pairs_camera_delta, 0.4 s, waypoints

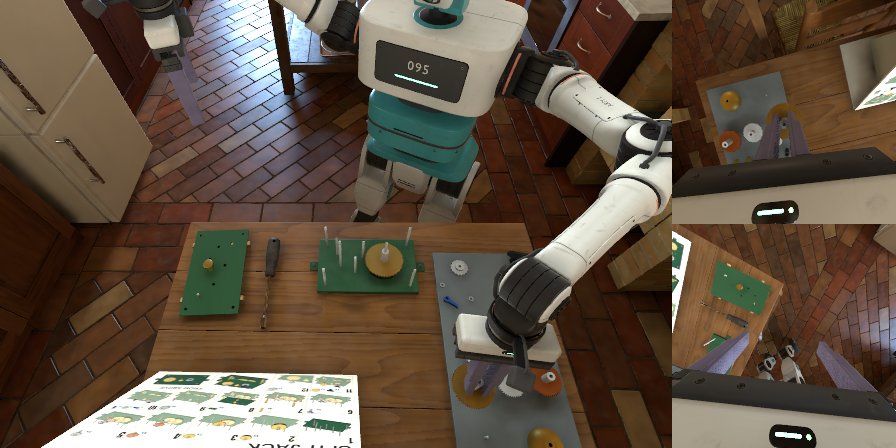R -288 -258 735, 4 56 83, -30 -79 54, 128. L 237 271 610, 0 74 67, -99 -10 10, 15. Base. Camera 812, -3 -56 -83

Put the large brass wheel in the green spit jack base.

R: position x=+0 y=+0 z=+0 rotation rx=+0.0 ry=+0.0 rz=+0.0 | L: position x=-71 y=-116 z=+56 rotation rx=+0.6 ry=+2.4 rz=+3.3 grip=-15
